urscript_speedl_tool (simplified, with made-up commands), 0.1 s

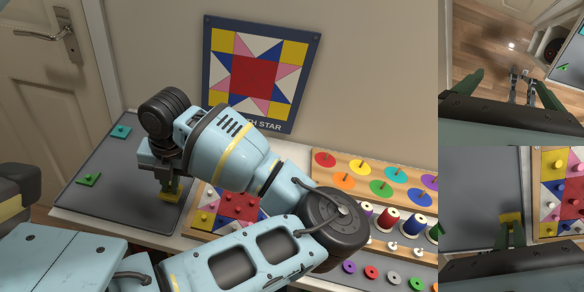R -74 529 401, -1 100 0, 99 1 -15, 11. L -542 338 475, 0 100 0, 99 0 -14, 110. Camera 579, 4 70 71, 100 -6 0

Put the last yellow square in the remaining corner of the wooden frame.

right: speedl(in_tool([-0.017, 0.070, -0.040, 0.00, 0.00, 0.00]), a=5)
right: rq_move(254)
left: speedl(in_tool([0.000, 0.000, 0.000, 0.00, 0.00, 0.00]), a=5)
left: rq_move(0)
